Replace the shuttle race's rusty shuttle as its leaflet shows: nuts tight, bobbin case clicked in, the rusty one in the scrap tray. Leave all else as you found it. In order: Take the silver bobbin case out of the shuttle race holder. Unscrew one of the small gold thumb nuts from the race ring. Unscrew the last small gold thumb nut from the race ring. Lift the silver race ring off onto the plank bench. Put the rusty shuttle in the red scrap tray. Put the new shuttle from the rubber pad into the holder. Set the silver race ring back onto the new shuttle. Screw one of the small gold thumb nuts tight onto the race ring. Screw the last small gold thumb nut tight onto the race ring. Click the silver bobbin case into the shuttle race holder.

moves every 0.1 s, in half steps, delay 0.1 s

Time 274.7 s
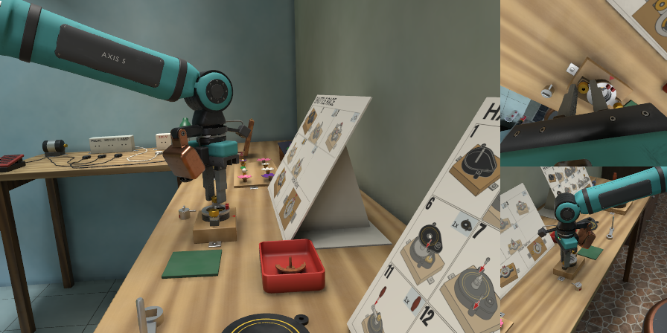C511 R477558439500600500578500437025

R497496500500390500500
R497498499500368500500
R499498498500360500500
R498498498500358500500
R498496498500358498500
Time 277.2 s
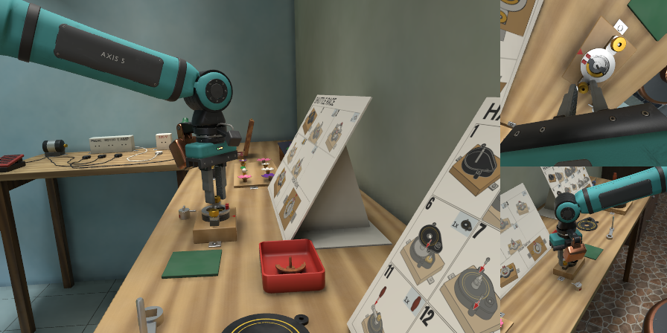C511 R477558439500600500453500412025

R497498499499358498500
R498498499500386500500
R498496498500428500500
hold
R498496500500490500475
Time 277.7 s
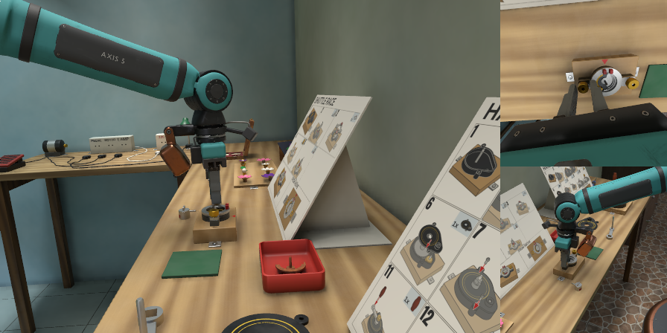C511 R477558439500600500522500402025

hold
hold
R499498498
hold
R499498498500528500500
R499498498500572500500
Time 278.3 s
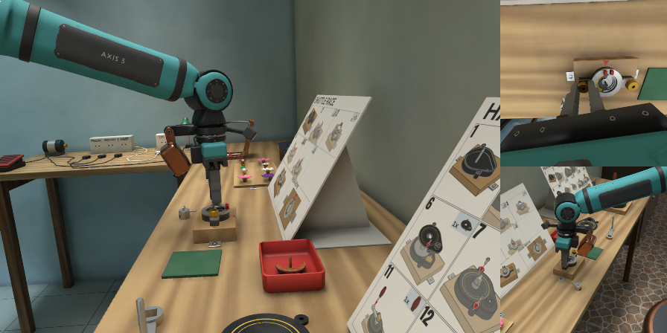C511 R477558439500600501520500402018

R498498498500610500500
R498498498500632500500
R498498498500640500500
R497498497500642500500
R498498496500644500500
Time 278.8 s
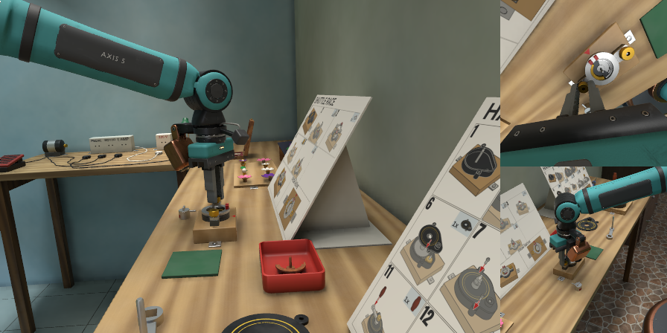C511 R477558439500600500439500421018

R498498497500644500500
R497498497500644500500
R497498496500644500500
R497498497500644500500
R496498496500644500500
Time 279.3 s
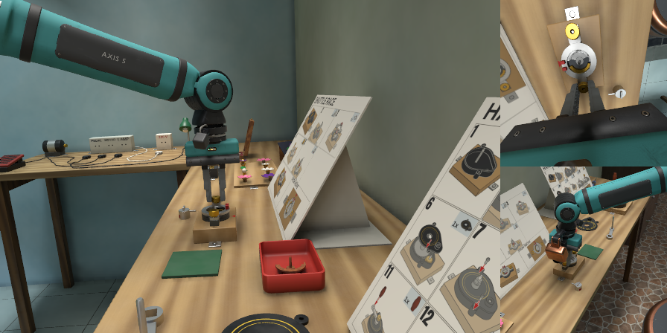C511 R477558440500600500401500510018

R498498496500644500500
R497498497502644499500
R496498497500644500500
R496498495500644500500
R495498496500644500500
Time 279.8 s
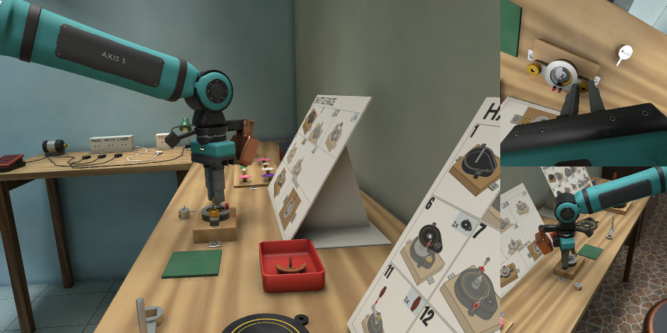C511 R477558439500600500455500590018

R495498497500644500500
R497498497500644500500
R496498498500644500500
R495498497500644500500
R495498498500644500500
